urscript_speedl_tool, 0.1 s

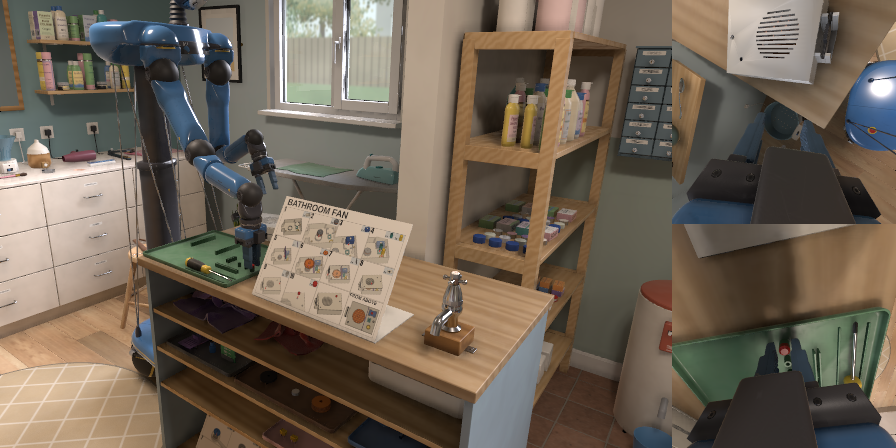R -253 608 1501, 0 100 0, -60 0 -80, 22. L -266 500 2050, 31 88 -37, -84 43 32, 52. Base. Camera 639, 1 30 95, 100 -2 0

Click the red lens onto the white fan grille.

speedl(in_tool([0.000, 0.000, 0.000, 0.00, 0.00, 0.00]), a=5) # right
rq_move(254) # right
speedl(in_tool([0.000, 0.000, 0.000, 0.00, 0.00, 0.00]), a=5) # left
rq_move(115) # left
set_base([0.000, 0.000, 0.00])
